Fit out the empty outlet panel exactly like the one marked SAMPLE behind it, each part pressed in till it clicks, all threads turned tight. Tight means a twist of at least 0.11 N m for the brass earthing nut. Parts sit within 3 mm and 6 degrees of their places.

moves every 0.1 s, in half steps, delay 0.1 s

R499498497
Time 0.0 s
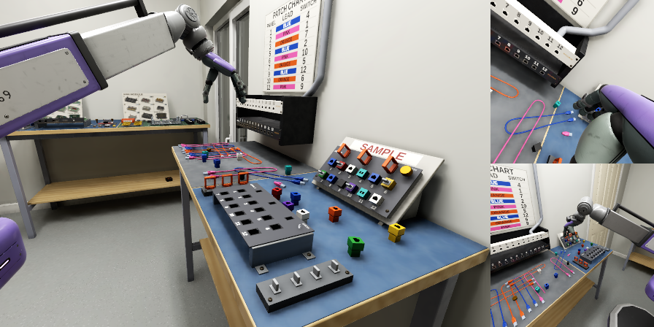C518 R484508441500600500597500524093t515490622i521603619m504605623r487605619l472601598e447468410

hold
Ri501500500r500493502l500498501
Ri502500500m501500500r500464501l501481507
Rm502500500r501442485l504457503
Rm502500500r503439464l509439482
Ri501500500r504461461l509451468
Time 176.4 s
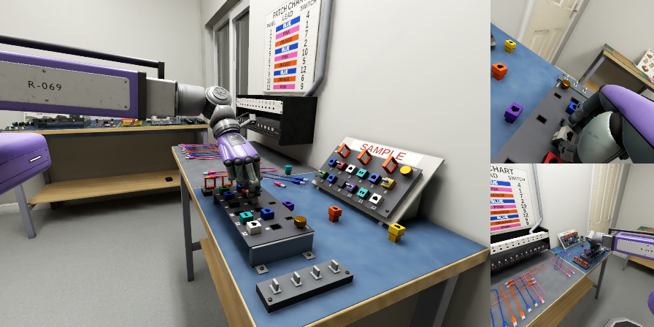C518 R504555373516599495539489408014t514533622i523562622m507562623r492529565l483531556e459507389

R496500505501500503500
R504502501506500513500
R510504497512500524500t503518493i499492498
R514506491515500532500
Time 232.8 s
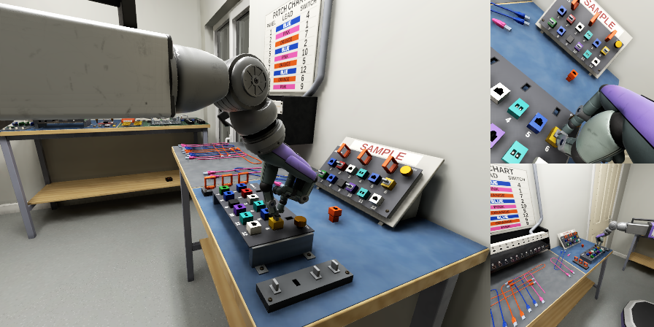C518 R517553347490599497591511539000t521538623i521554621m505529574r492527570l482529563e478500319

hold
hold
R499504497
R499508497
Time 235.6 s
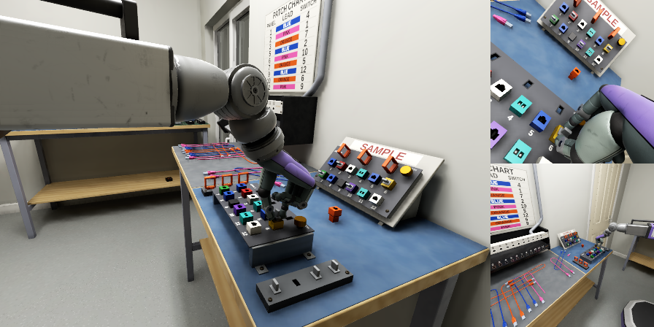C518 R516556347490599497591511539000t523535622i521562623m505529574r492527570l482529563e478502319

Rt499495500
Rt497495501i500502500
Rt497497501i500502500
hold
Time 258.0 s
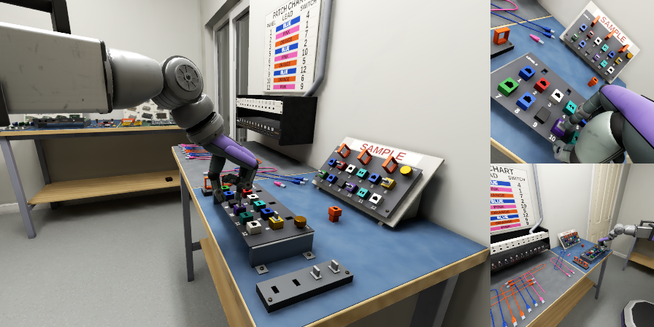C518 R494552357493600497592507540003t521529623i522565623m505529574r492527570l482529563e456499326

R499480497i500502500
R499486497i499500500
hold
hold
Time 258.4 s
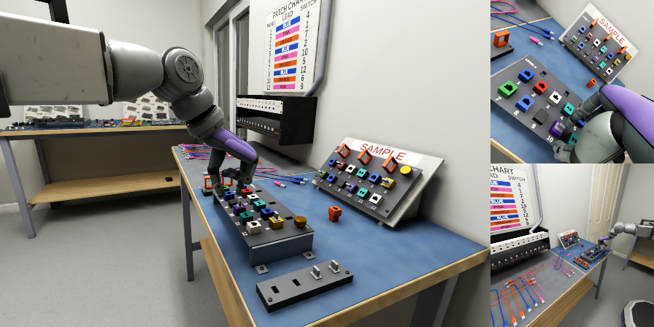C518 R494549357493600496591508540003t521529623i521565623m505529574r492527570l482529563e456497326

hold
R518498481
R539498460501500498500
R567498432501500496500
R587500414504500495500
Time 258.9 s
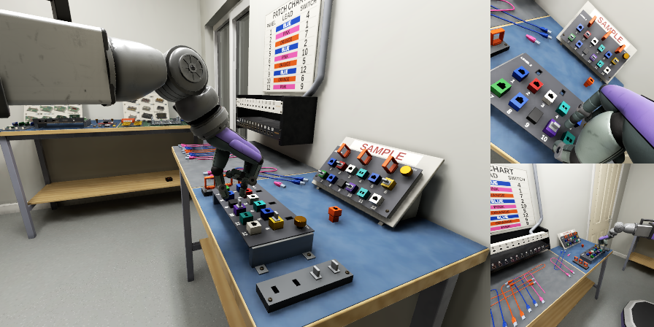C518 R499549353494600497592507540003t521529623i521565623m505529574r492527570l482529563e462497321

R598502403504502495500
R598508403503502493500
R594528408503502493500
R584552417503502493500
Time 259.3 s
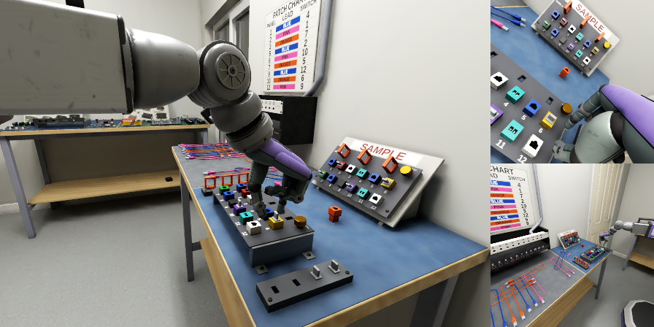C518 R518551335497600499592503539003t521529623i521565623m505529574r492527570l482529563e476500305

R561562438
R538556459500502496500
R516540481
R505530491
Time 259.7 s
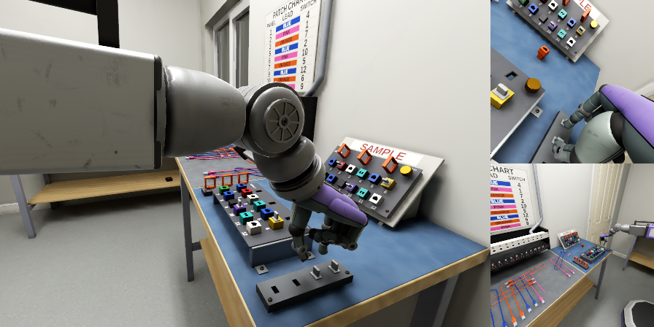C518 R529562324499600500592501538003t521529623i521565623m505529574r492527570l482529563e483509298

R499520497
R498516499
hold
hold
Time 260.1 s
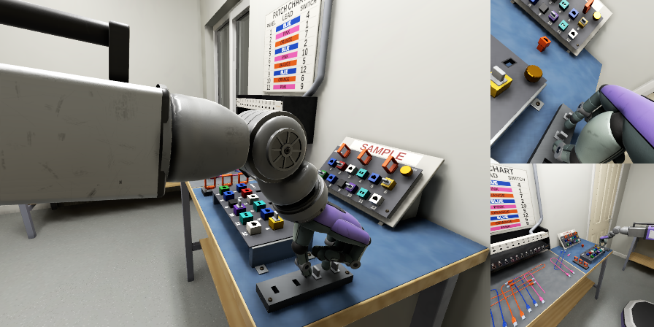C518 R529566324500600500592500538003t521529623i521565623m505529574r492527570l482529563e483512299

R499498497
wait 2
Rt498506500i501495499
hold
Rt499506499
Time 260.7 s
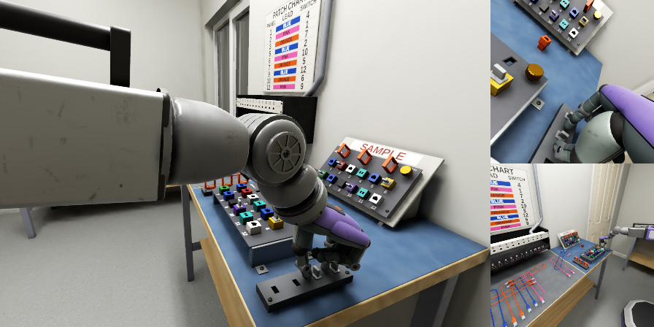C518 R529566324500600500592500538000t520533623i522562622m505529574r492527570l482529563e483512299

Rt501507499i500497500
Rt501507499
Ri500496499
Rt500502500i500496499
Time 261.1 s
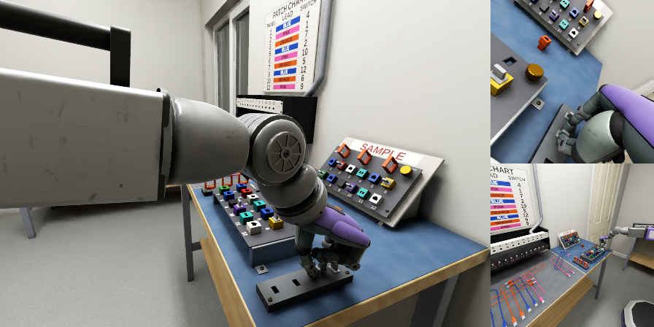C518 R529566324500600500592500538000t521540622i522559622m505529574r492527570l482529563e483512299

Rt500501500i499496499
Rt500502499i499496499
Rt501502499i499496499
Ri500496499
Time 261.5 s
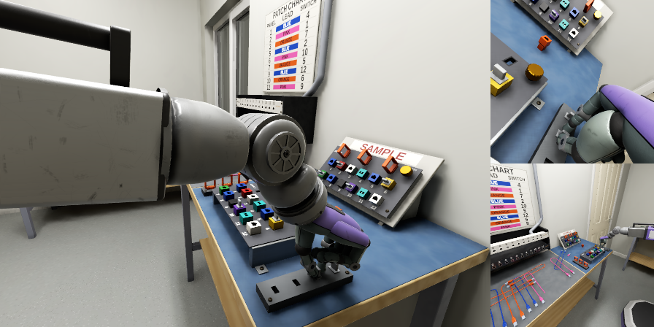C518 R529566324500600500592500538000t521540622i521556621m505529574r492527570l482529563e483512299

Rt501504499i500496499
Rt501505498
R499496497t501506498i500498499
R499490497
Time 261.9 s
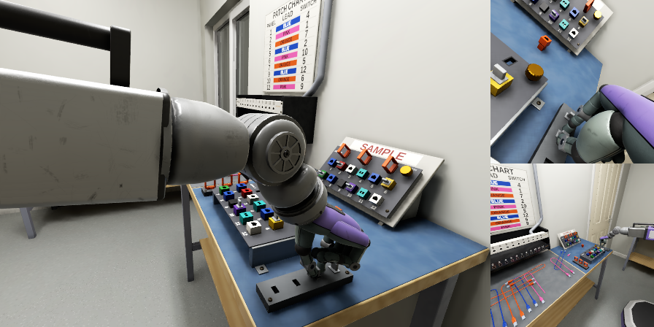C518 R529566324500600500592500538000t521540622i521556621m505529574r492527570l482529563e483512299

R499484497
R499478497
R496468505
R488452519
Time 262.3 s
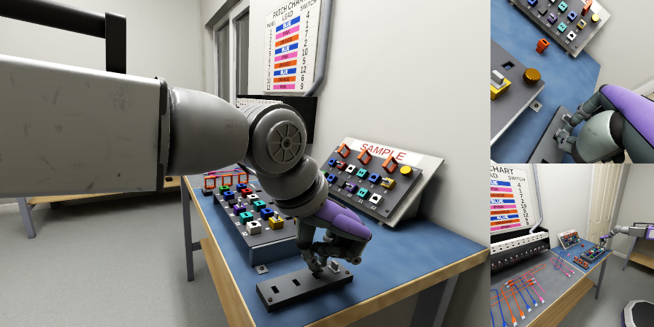C518 R529562324500600500592500538000t521541622i521557621m505529574r492527570l482529563e483509299

R478432539
R469418559
R461422579
R451444597
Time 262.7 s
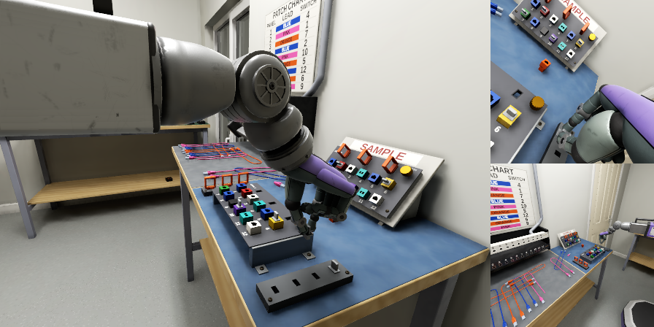C518 R524548335500600500592500538000t521541622i521557621m505529574r492527570l482529563e478498308

R447470608
R444488611
R443494613
R443498613
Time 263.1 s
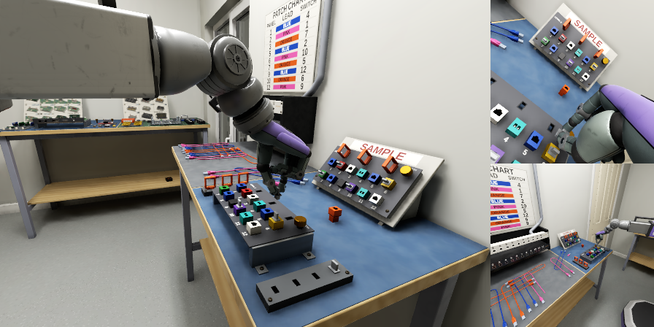C518 R514545356500600499593500538000t521541622i521557621m505529574r492527570l482529563e470495326

R445506609
R451520599
R459530578
R473534552
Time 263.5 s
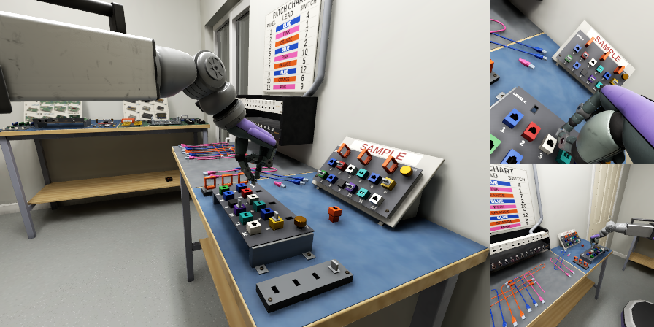C518 R504548376500600499593500538000t521541622i521557621m505529574r492527570l482529563e463498343

R485526526
R494512510
hold
hold
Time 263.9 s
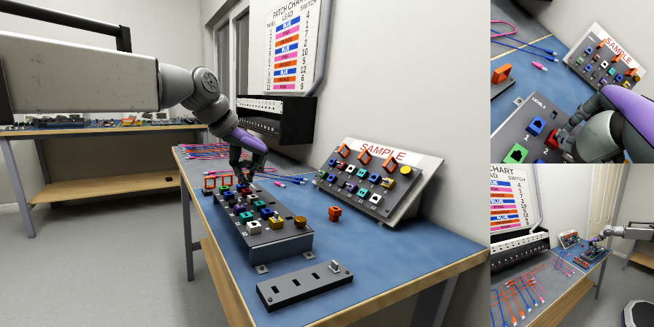C518 R502552380500600500592500538000t521541622i521557621m505529574r492527570l482529563e462501347

hold
R499500497500498500500
R499504497497496501500
R499506497497496501500
R499504497
R499502497
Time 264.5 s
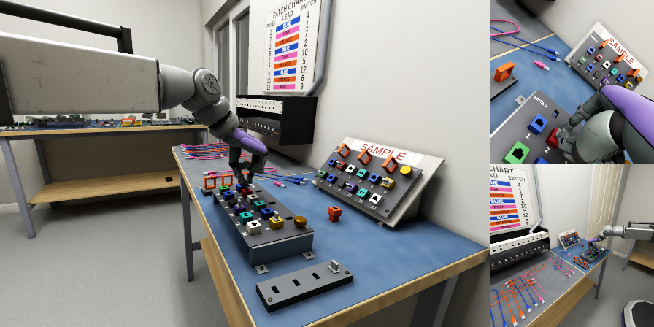C518 R502553380499600498592501540000t521541622i521557621m505529574r492527570l482529563e462501347

R499502497
hold
hold
hold
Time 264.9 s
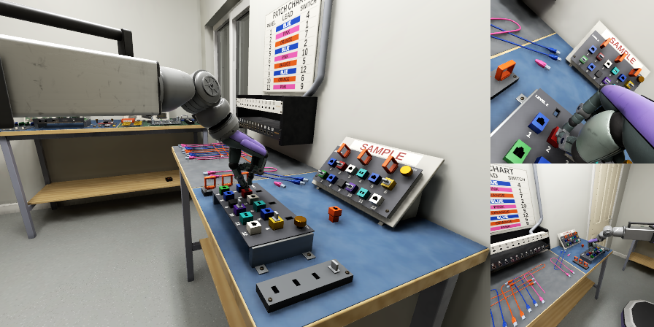C518 R502554380500600498592501540000t521541622i521557621m505529574r492527570l482529563e462502347

R499496497
R499494497
R499492497
R499492497
hold
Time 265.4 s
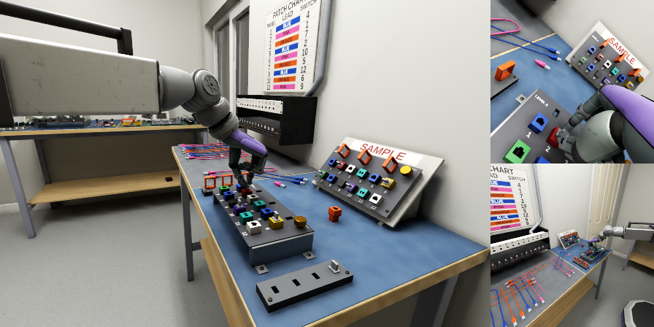C518 R502553380500600498592501540000t521541622i521557621m505529574r492527570l482529563e462501346

R499496497
hold
hold
R501498498499500502500
R503500499499502504500
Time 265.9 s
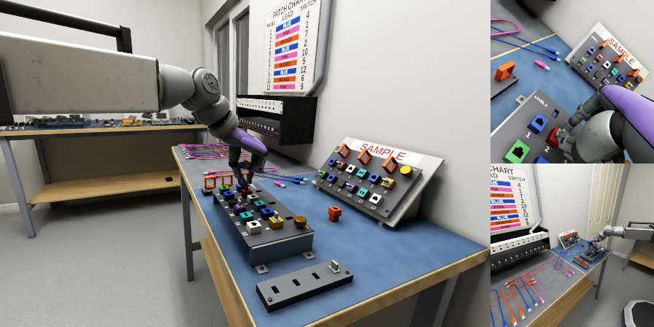C518 R502552380499600498592501540000t521541622i521557621m505529574r492527570l482529563e462501347

R503502499
R501504498
R499504497
R499502497
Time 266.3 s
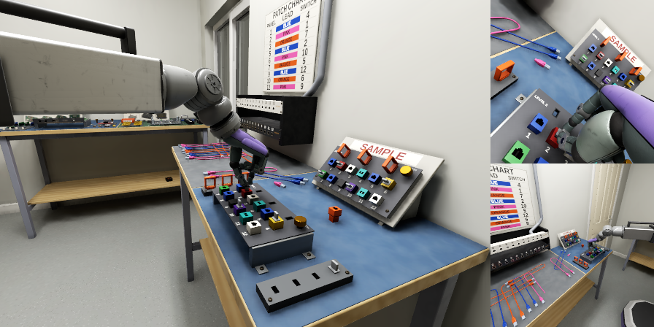C518 R502553380498600498592503539000t521541622i521557621m505529574r492527570l482529563e463501347

R499500497
hold
hold
R499502497
R499506497
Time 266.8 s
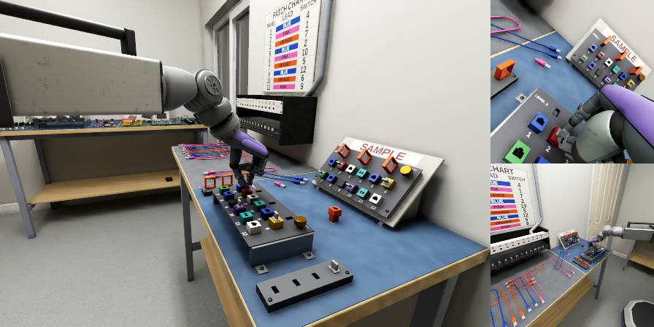C518 R502554380498600498592503539000t521541622i521557621m505529574r492527570l482529563e463502347

R499510497
R501510498
Rt499500500i500497499
Ri500498500
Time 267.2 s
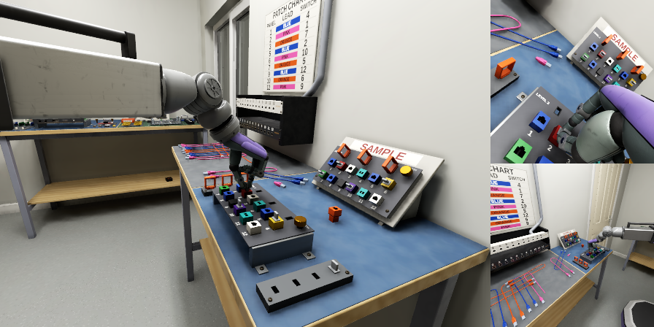C518 R502555380498600498592503539000t521541622i521557621m505529574r492527570l482529563e463503347

Rt501500500
Rt501501500i499498500
Rt501503499i499496499
R499508497t501504499
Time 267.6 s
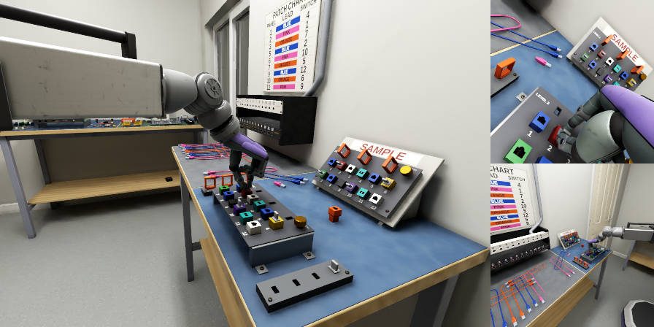C518 R502555380498600498592503539000t521540622i521556621m505529574r492527570l482529563e463503347

R499514497
R500518496
R500522496t499503499i500498499
R501522498
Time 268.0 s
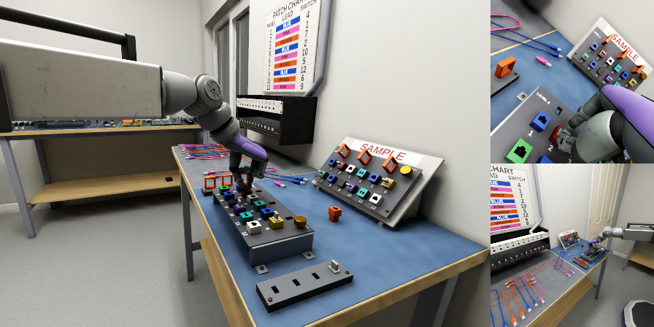C518 R502556380498600498592502539000t522540622i521556621m505529574r492527570l482529563e463504347

Rt501501500
R499512497t502501500
R499500497
R499494497i500498500
